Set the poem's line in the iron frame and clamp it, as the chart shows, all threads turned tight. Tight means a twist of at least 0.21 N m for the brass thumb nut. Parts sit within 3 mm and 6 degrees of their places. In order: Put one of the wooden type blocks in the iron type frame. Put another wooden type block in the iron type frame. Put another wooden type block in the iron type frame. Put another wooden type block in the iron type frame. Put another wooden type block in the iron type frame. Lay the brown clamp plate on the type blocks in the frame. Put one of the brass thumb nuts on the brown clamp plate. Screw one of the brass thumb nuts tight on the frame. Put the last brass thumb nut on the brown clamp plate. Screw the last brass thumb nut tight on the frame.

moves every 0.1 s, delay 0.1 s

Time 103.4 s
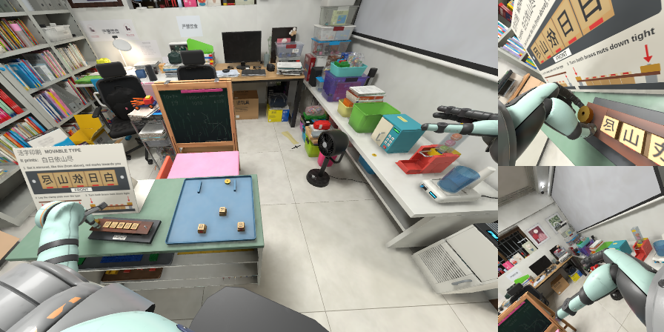C544 R584544326438516577578503563080t513490603i518589604m503590605e619585229 L344647328500600500582500442022t513485604i513437605m506463562e395616249

hold
L498498489
L499498482
L513497498
L525498519
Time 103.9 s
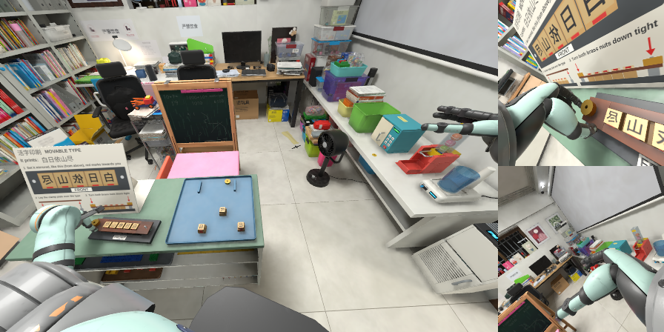C544 R584544326438516577578503563080t513490603i518589604m503590605e619585229 L344647324500600500582500442023t513485604i513436605m506463562e397617246

L512499526i501505500
L489499519i502511500
L472498500i500504500
L468498481t508489500i500501500
L488500475t505493500i500499500
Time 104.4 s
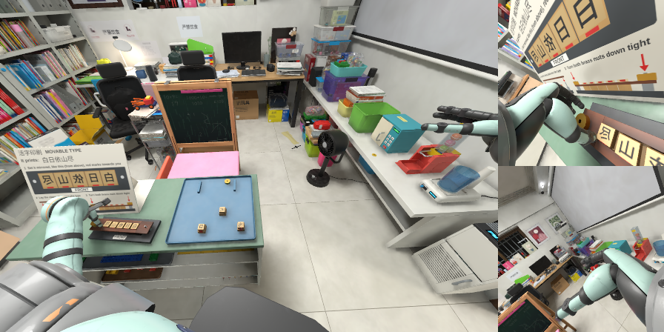C544 R584544327438516577578503563080t513490603i518589604m503590605e618585229 L342647331500600500581500442027t509490604i513438605m506463562e393616252

L513499481t501493500
L530498501t499498500
L532498520t499501500
L513499527
L488499519t499501500i502511500
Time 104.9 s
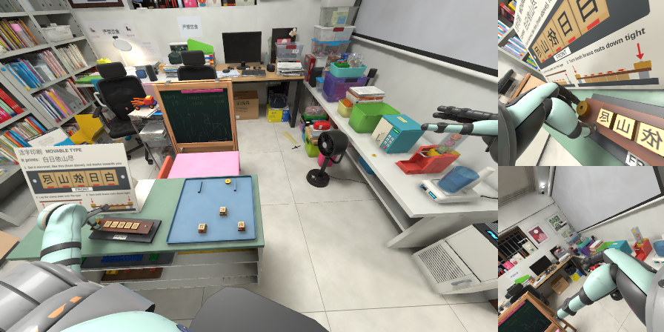C544 R584543327438516577578502563080t513490603i518589604m503590605e619585229 L349647329500600500582500442026t510485604i512431605m506463562e398618251

L471498499t505496500
L468499481t508489500i500501500
L488500476t505494500e496496478
L513499481t501494500i500499500
L530498501t499499500
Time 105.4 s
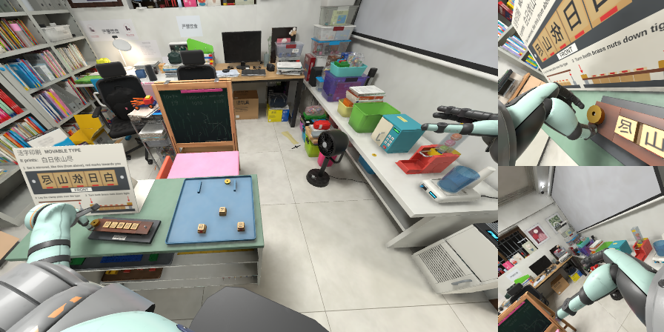C544 R584544326438516577578503563080t513490603i518589604m503590605e620585229 L340647324500600500582500442022t514484604i513438605m506463562e395616245

L532498520
L512498526
L488498519i502511500
L472499500t505496500
L468499481t508490500i500501500
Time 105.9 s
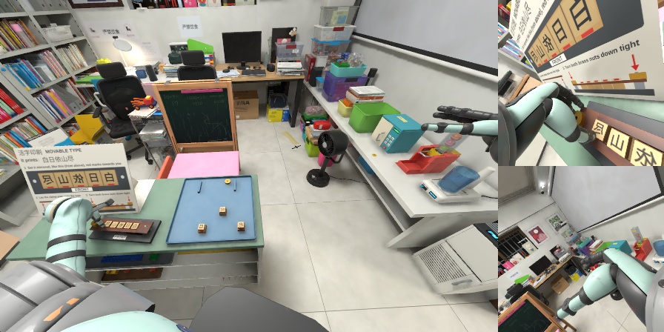C544 R584544327438516577578503563080t513490603i518589604m503590605e619585229 L345647332500600500581500442031t506493604i513436605m506463562e395617252

L488499475
L513498481t501493500i500499500
L530499501t500498500
L532499520t499501500
L512498527
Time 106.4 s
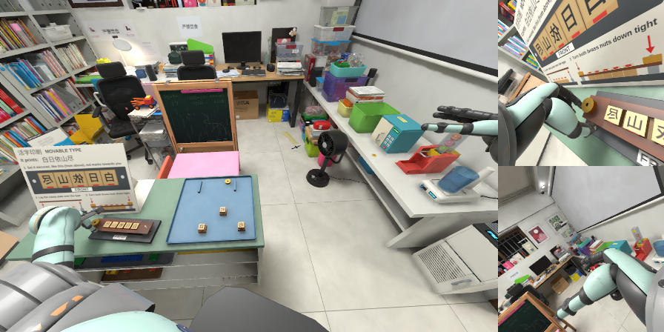C544 R584543327438516577578502563080t513490603i518589604m503590605e620585229 L345647325500600500582500442023t514483604i511433605m506463562e397617246

L487498519i502512500
L471499499i501504500
L468499481t508489501i500501500
L490499475t505493500i500499500
L515498479t501493500
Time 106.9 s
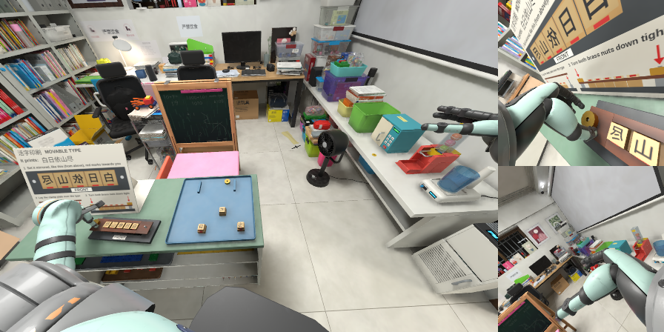C544 R584544326438516577578503563080t513490603i518589604m503590605e619585229 L339647328500600500581500442026t513489605i513438605m506463562e392615250

L523498494t500499500
L520498508t499501500
L518499516
L516499519i502508500
L501499519i503514500
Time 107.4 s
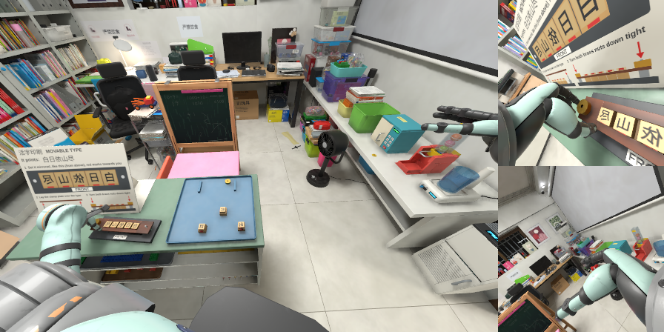C544 R584543327438516577578502563080t513490603i518589604m503590605e620585229 L349647328500600500582500442027t513484605i511427605m506463562e399618249

L484498517i502512499
L478499506t506495500i500503500
L479500494t509488500i500498500
L481500487t509488500
L485499483t502493500i500498500
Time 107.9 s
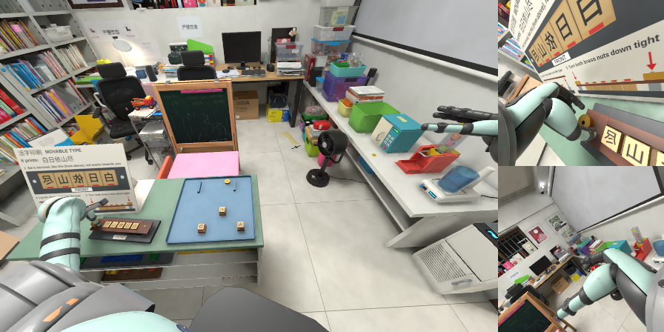C544 R584544327438516577578503563080t513490603i518589604m503590605e619585229 L340647330500600500581500442027t515490605i513438605m506463562e393615251

L500499480t497490499
L517499482t496490499
L522498495t498498500
L520498508t499502500
L518499515e504504509
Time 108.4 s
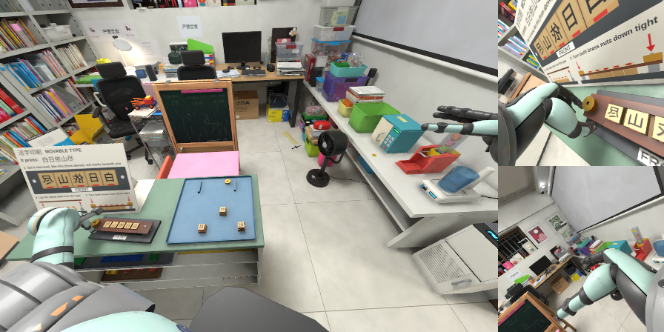C544 R584544327438516577578502563080t513490603i518589604m503590605e619585229 L345647324500600500582501442021t513482604i511433605m506463562e398618246

L516499519i502508500
L501498519i503514500
L484498517i502512500
L478499506t507496501i501503500
L479499494t510489501i500499500
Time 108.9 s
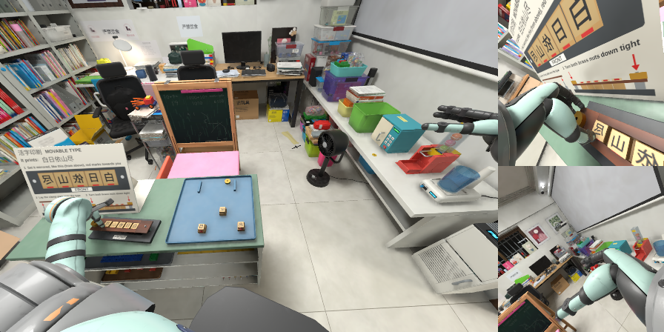C544 R584544327438516577578503563080t513490603i518589604m503590605e619585229 L344647332500600500581500442031t505495604i513440605m506463562e393616253

L481500487t508489500i499497500
L485499485t501494500
L497498487t496491499
L510498492t496490499
L514496501t498496499
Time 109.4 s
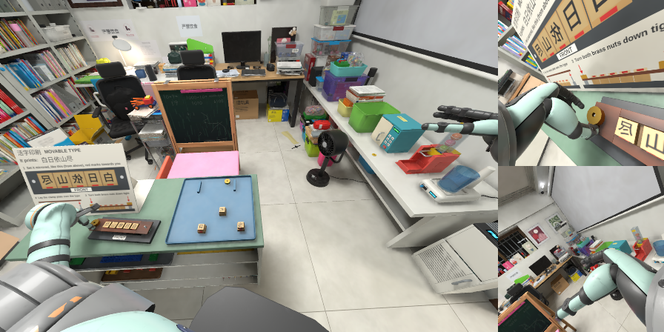C544 R584543326438516577578503563080t513490603i518589604m503590605e619585229 L339647326500600500582500442022t514484605i513437605m506463562e394615248

L512493507t499501500
L507494505
hold
hold
Lt500501500
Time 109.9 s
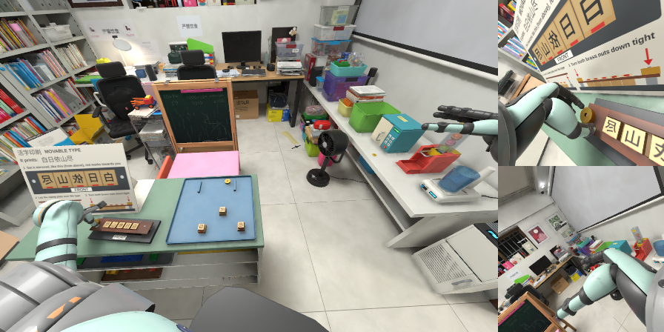C544 R584544326438516577578503563080t513490603i518589604m503590605e619585229 L344645328500600500582500442021t513484604i513437605m506463562e395616249

hold
hold
Lt500497500i500503500
Lt500495500i500505500
Li500505500
Lt500496500i500499500
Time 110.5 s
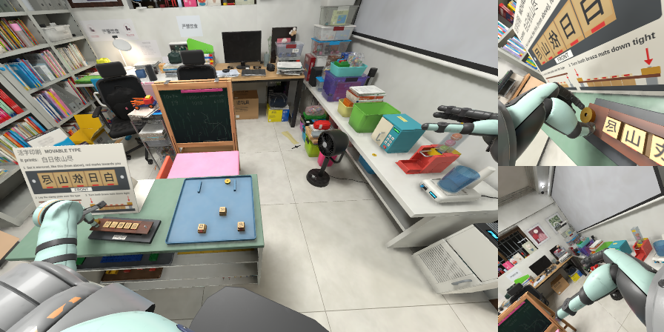C544 R584544326438516577578503563080t513490603i518589604m503590605e619585229 L344645328500600500582500442017t513480604i513440605m506463562e395616249

L500499499t500496500i500499500
hold
Lt500496500
Lt501496499i501506499
Lt501485496i502517496m500500498
Lt503476490i504526490m500500497
Lt503473489i504528489
